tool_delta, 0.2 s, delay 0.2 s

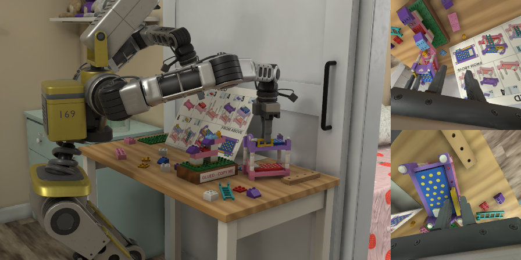R 232 355 1510, 0 100 0, 23 0 -97, 19. L 21 235 1651, 35 93 9, 0 -9 100, 37. Base. Camera 498, 0 21 98, 100 -1 0

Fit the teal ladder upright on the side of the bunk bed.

R498511465500500500500 L471403501511511452500
